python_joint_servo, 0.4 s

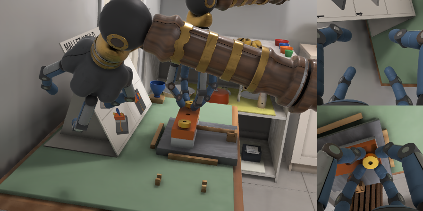R joints 38 50 -99 89 50 -83 -166, 622 -93 100, 0 0 -100, -73 -68 0, 32, tips 0 -25 179, 27 0 179, 0 26 179, -27 0 179. L joints 26 8 -6 97 42 -77 13, 731 284 191, 59 -47 -65, -76 -60 -25, 99, tips 0 59 179, 59 0 179, 0 -59 179, -59 0 179. Torso joints 577. Camera 249 994 470, 38 -87 -32, -90 -42 8
right.servo_j([0.666, 0.872, -1.725, 1.561, 0.869, -1.445, -2.895])
right.gripper.move(0.032)
right.move_thumb(0.000, -0.025, 0.179)
right.move_index(0.027, 0.000, 0.179)
right.move_middle(0.000, 0.026, 0.179)
right.move_ring(-0.027, 0.000, 0.179)
left.servo_j([0.454, 0.134, -0.112, 1.685, 0.740, -1.337, 0.220])
left.gripper.move(0.099)
left.move_thumb(0.000, 0.059, 0.179)
left.move_index(0.059, 0.000, 0.179)
left.move_middle(0.000, -0.059, 0.179)
left.move_ring(-0.059, 0.000, 0.179)
torso.move(0.577)

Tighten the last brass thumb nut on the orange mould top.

right.servo_j([0.686, 0.755, -1.613, 1.567, 0.751, -1.532, -2.349])
right.gripper.move(0.029)
right.move_thumb(0.000, -0.024, 0.179)
right.move_index(0.021, 0.000, 0.179)
right.move_ring(-0.023, 0.000, 0.179)
left.move_middle(0.001, -0.060, 0.179)
